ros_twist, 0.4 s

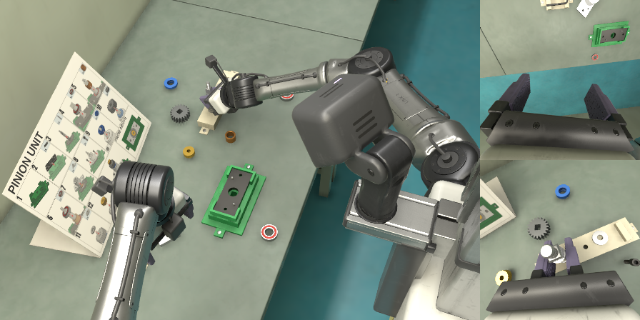R 667 -538 71, 74 -21 -64, -27 -96 0, 19. L 492 6 399, 4 -8 -100, -29 -96 6, 94. Base. Camera 156 364 1285, 25 -50 -83, -93 -35 -6

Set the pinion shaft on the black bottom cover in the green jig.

right_twist: {linear: {x: -0.001, y: 0.002, z: 0.032}, angular: {x: 0.00, y: 0.00, z: 0.00}}
right_gripper: {position: 0.000}
left_twist: {linear: {x: 0.000, y: 0.000, z: 0.000}, angular: {x: 0.00, y: 0.00, z: 0.00}}
left_gripper: {position: 0.094}
cmd_vel: {linear: {x: 0.000, y: 0.000}, angular: {z: 0.000}}
